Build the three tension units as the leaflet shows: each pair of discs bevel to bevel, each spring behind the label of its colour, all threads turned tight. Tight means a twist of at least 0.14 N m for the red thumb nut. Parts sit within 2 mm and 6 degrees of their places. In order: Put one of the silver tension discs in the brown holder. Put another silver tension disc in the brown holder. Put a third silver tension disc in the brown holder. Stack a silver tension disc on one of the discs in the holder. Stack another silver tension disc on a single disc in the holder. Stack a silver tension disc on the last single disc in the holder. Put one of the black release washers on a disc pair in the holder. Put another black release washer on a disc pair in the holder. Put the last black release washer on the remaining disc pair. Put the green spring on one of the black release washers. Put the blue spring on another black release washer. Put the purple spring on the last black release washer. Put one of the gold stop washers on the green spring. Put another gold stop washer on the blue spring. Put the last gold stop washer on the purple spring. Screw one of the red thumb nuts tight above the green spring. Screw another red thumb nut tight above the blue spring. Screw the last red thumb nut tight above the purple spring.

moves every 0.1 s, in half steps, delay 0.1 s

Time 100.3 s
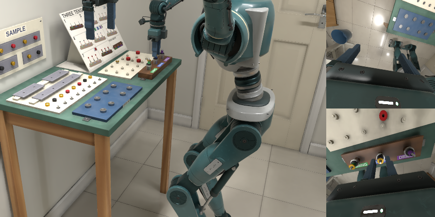C527 R496636654500600500534500594028e546559705 L459569496500600499531501595110e529528472

R498484500
R492472501
R461472506
R426484512
R400504515e441504465
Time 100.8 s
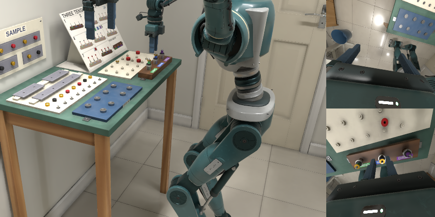C527 R491631655500600500534500594028e546558704 L460569496499600499531501595110e529528472

R392520516e434512459
R389528518
R391530518
R396532517
R406532514
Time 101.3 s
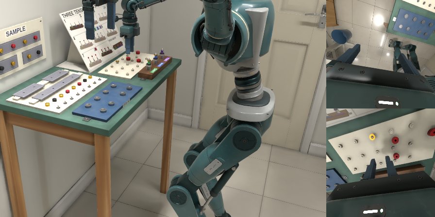C527 R463637660501600500535500594028e529563693 L459569496499600499531501595110e529528472

R434534511
R465530506
R488518503
R496506502
hold
